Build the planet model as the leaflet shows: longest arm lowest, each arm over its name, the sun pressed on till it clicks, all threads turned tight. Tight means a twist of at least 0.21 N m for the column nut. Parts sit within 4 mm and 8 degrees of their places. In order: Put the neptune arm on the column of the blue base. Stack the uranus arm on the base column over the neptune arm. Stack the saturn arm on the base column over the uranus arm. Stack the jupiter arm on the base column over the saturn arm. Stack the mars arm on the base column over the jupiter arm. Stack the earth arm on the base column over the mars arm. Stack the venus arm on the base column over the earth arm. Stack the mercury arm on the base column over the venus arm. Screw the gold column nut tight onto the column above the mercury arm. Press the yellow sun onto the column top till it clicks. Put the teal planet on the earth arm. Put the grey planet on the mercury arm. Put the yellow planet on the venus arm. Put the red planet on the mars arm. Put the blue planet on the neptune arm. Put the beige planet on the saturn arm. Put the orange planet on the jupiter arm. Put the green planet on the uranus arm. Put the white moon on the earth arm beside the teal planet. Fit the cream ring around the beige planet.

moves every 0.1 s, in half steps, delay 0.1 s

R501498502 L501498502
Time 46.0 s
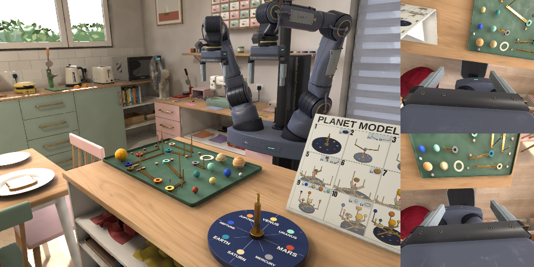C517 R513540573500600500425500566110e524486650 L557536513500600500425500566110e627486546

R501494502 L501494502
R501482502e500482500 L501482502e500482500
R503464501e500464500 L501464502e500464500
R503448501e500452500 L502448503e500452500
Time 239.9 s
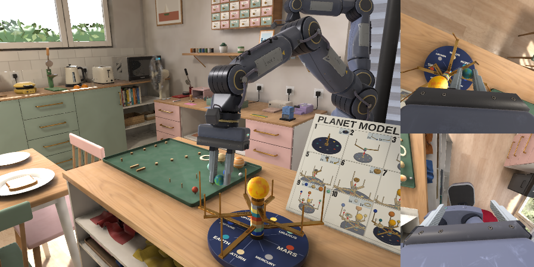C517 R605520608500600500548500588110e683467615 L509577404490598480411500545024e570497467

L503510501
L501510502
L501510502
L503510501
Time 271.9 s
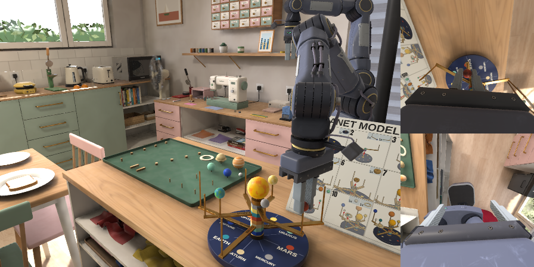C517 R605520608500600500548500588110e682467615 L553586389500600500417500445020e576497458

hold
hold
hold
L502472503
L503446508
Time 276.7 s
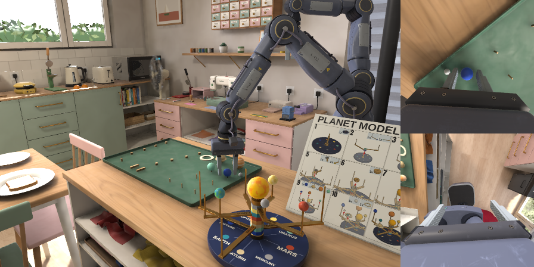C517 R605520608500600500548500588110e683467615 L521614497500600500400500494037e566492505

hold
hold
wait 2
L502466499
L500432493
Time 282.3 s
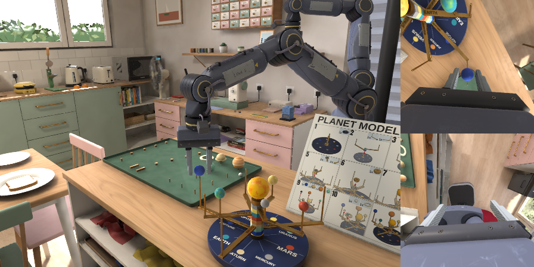C517 R605520608500600500548500588110e683467615 L497583435501600500400501494039e561503475

L506424520498502501500
L512436540496506501500
L518464567490512499500
L523496588488514501521
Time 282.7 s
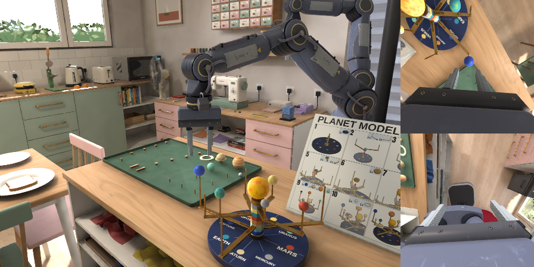C517 R605520608500600500548500588110e683467615 L499571442500600497400500498039e566494481

L526524608486516500500
L528538611486518500500
L528544618486520500500
L527542616485518503500
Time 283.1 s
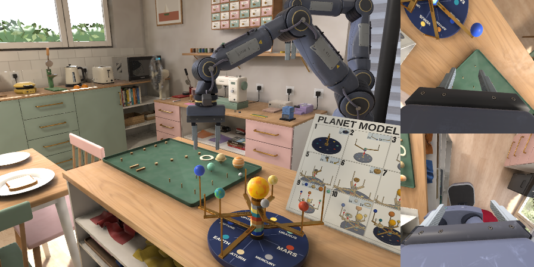C517 R605520608500600500548500588110e682467615 L504578465499599487401500510060e572485494

L528544621485518503500
L528542618485518503500
L528544621485520503500
L528544621485520503500
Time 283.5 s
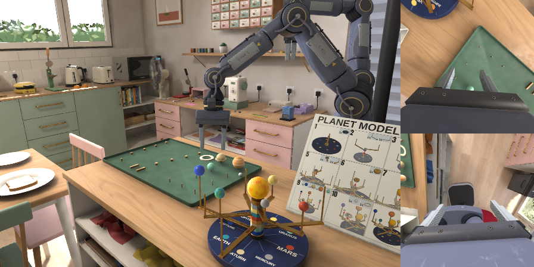C517 R605520608500600500548500588110e683467615 L509587489494597476403500524060e575483509

L527544619486518504500
L526544618486518504500
L527544619486520504500
L526542615487518506500
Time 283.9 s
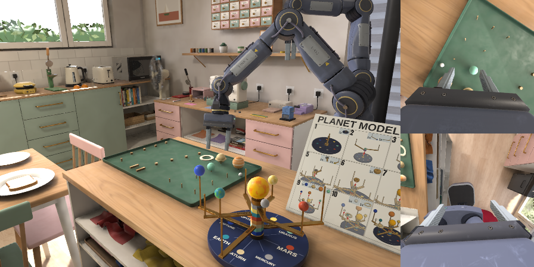C517 R605520608500600500548500588110e683467615 L514597514487594468407500537060e578487529

L522534594489514505500
L515524569493512504500
L508512538
L503504512500502500500
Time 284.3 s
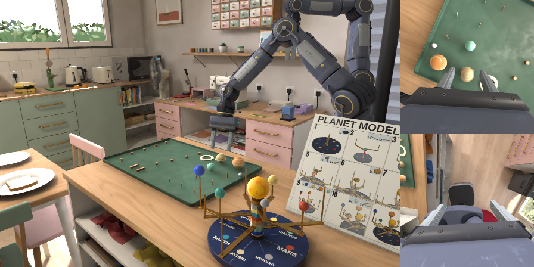C517 R605520608500600500548500588110e683467615 L517602529482591463410500544060e581492542

hold
hold
hold
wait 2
L501500497
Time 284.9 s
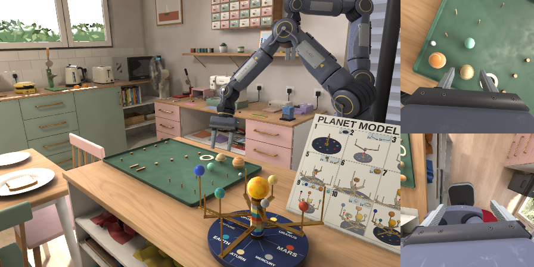C517 R605520608500600500548500588110e683467615 L517602529482591463410500544060e581492542

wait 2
L502498499
hold
L502510499
L502534499
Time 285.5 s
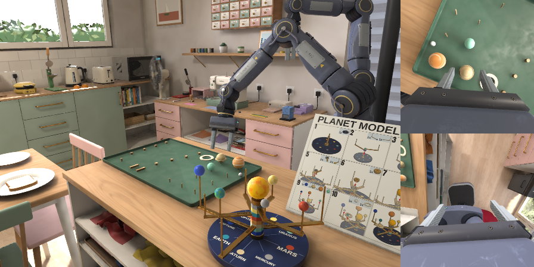C517 R605520608500600500548500588110e683467615 L517603529482591464410500544060e581492542

L503550498
L503552501
L503540501
L502518499
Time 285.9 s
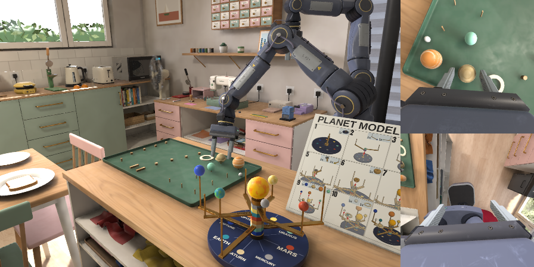C517 R605520608500600500548500588110e683467615 L517613529482591463410500544060e577499545

hold
hold
L502500499500500500478
hold
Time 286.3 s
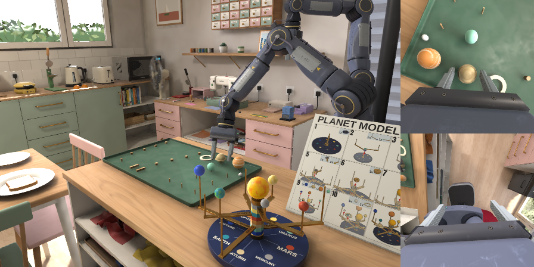C517 R605520608500600500548500588110e683467615 L517614529482591463410500544060e577499546

hold
L502498499
hold
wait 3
L501468497
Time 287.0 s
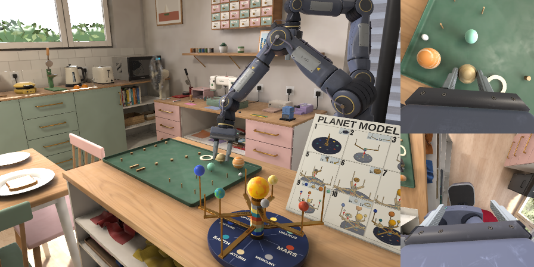C517 R605520608500600500548500588110e683467615 L517614529482591463410500544045e577499546

L501436494
L500412478501502502500
L501406458
L497416430500502500500
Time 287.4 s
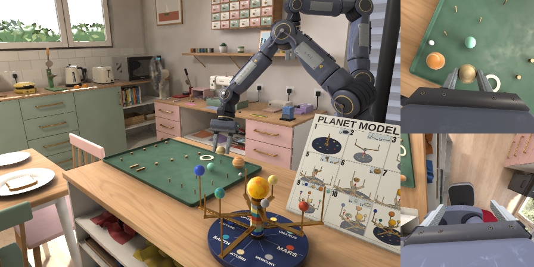C517 R605520608500600500548500588110e683467615 L517601527481591464411499545045e582489539

L495428410499504498500
L494442386497506499500
L495448381498506501500
L495454378500506500500
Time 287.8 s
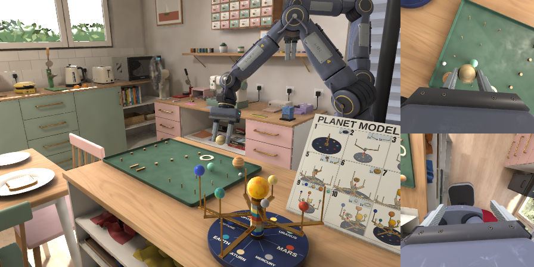C517 R605520608500600500548500588110e683467615 L516587508480591464412500548045e585479524

L494454376500506500500
L493456375500506500500
L493456375498506501500
L493462375498506501500
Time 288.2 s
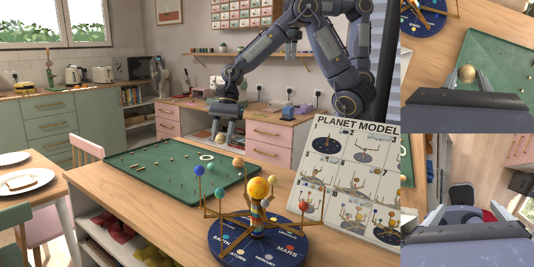C517 R605520608500600500548500588110e683467615 L514578482479591466414500552045e587474507

L495466378500506500500
L494472376500506500500
L494476376
L495480374498506501500
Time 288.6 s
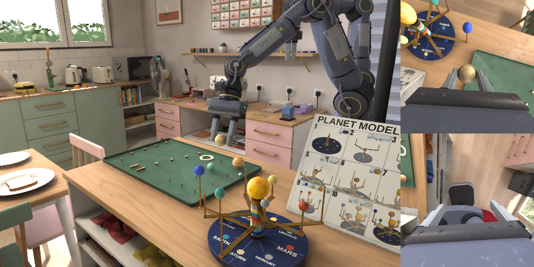C517 R605520608500600500548500588110e683467615 L513572457478591466417500555045e588474493

L495484374498506501500
L493490370500506500500
L494494372501506502500
L495500374498508501500
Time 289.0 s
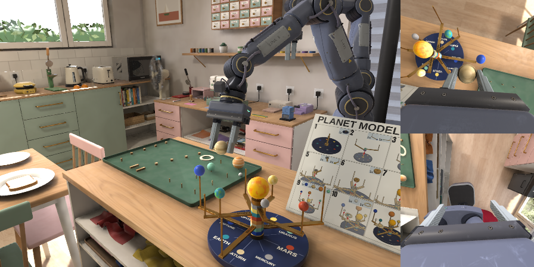C517 R605520608500600500548500588110e683467615 L511569431477592467419500558045e584478482

L496502368498508501500
L494506369500506500500
L496508368500506500500
L495508374498506501500
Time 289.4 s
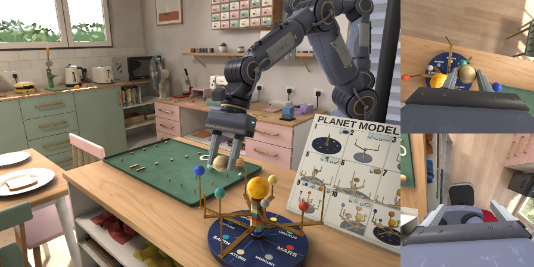C517 R605520608500600500548500588110e683467615 L510571404475592469422500562045e578488468

L496506375498506501500
L498506393498506501500
L500504421
L499500460499502503500
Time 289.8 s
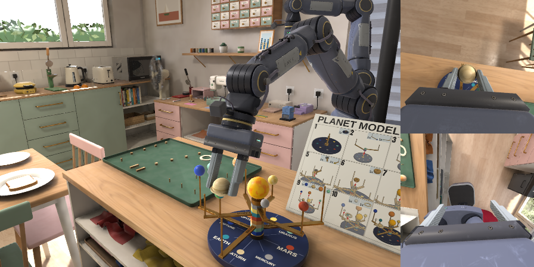C517 R605520607500600500548500588110e683467615 L509573380474592470425500566045e574501455

L501496487
hold
hold
hold
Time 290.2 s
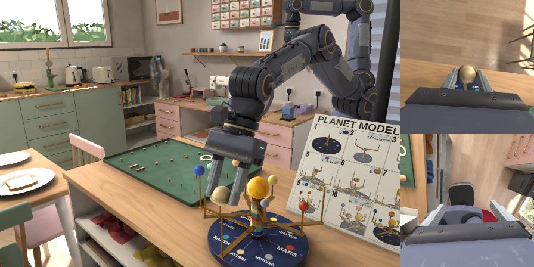C517 R605520608500600500548500588110e683467615 L508573377473591470425500566045e574503454

hold
L504498502
hold
L502496503
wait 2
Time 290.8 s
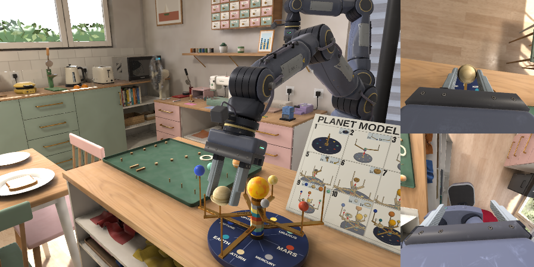C517 R605520608500600500548500588110e682467615 L508573377473591470425500566045e574502454

hold
L503500501
L504504502
L504508502
L504510502
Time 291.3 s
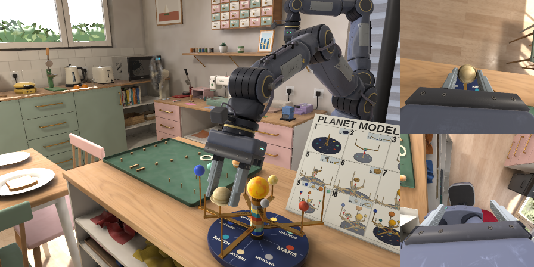C517 R605520608500600500548500588110e682467615 L509574378473591470425500566045e574502454

L504510502
L503510501
L501510502
L503510501
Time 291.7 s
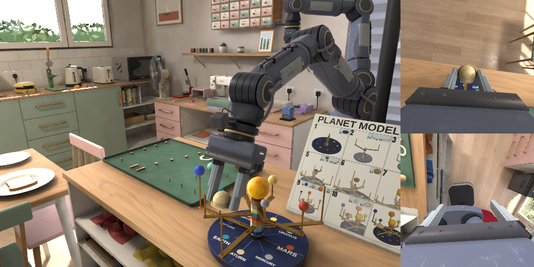C517 R605520608500600500548500588110e683467615 L509577378473591470425500566045e574503454

L503510501
L503510501
L503510501
L504508502
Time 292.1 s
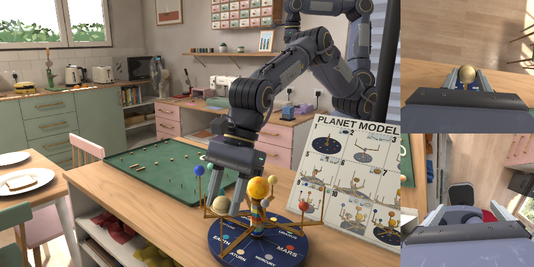C517 R605520608500600500548500588110e683467615 L508579378473591470425500566045e573504453

L504508502
L503510501
L503510501
L503510501
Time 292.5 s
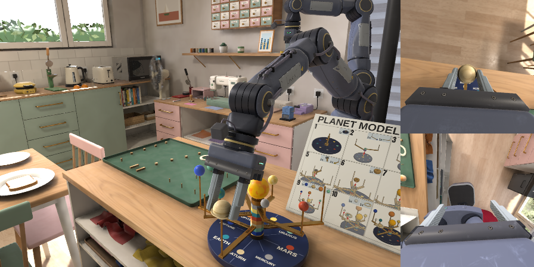C517 R605520608500600500548500588110e683467615 L508581378472591469425500566045e573504453

L504514502
L504518502
L503510501
L506504501
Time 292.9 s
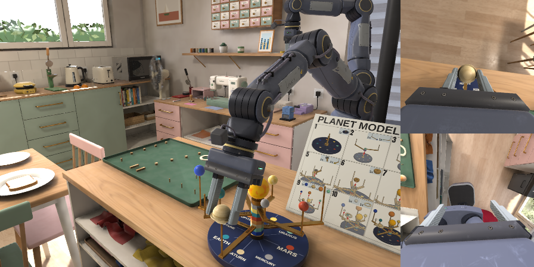C517 R605520608500600500548500588110e682467615 L508583378473591469425500566045e573505453

hold
hold
L503498501500500500500
hold
hold
hold
L503498501500500500510
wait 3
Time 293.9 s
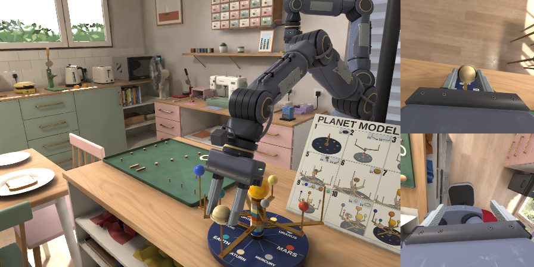C517 R605520608500600500548500588110e683467615 L508584378472591470425499566055e573506453

hold
hold
hold
hold
